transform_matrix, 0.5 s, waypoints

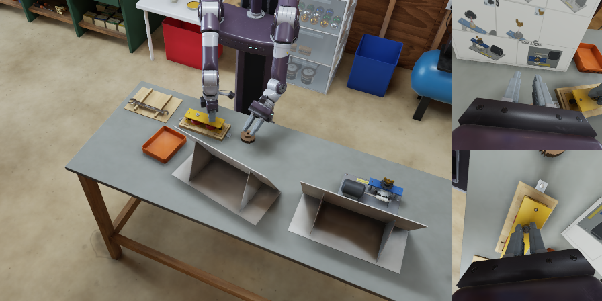R 530 28 79, 0 1 -100, 82 57 1, 16. L 574 224 120, 80 -22 -56, -27 -96 0, 28. Base. Camera 1765 626 1452, -60 -26 -76, -40 92 1
right matrix: -0.566 0.824 0.005 0.530 0.824 0.566 0.008 0.028 0.004 0.009 -1.000 0.079; gripper: 0.016
left matrix: 0.534 -0.269 0.801 0.574 -0.152 -0.963 -0.222 0.224 0.832 -0.003 -0.555 0.120; gripper: 0.028
base: 0.000 0.000 0.000

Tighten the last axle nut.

right matrix: -0.468 0.884 0.012 0.530 0.884 0.467 0.006 0.029 0.000 0.013 -1.000 0.079; gripper: 0.000
left matrix: 0.534 -0.269 0.801 0.574 -0.152 -0.963 -0.222 0.224 0.831 -0.003 -0.556 0.119
